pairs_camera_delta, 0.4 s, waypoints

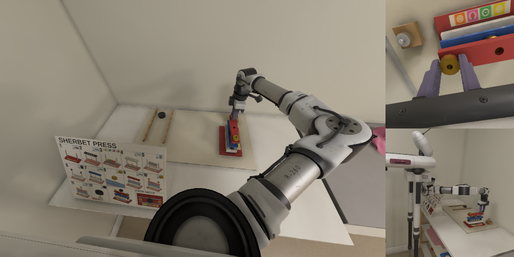R 223 -72 732, 0 64 77, -11 76 -63, 29. Base. Head 7 50. Camera 1460, 0 -64 -77

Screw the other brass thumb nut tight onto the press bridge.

position x=+0 y=+1 z=-1 rotation rx=+0.0 ry=+6.3 rz=+7.6 grip=-28 | base forward=+0 left=+0 turn_left=+0.0
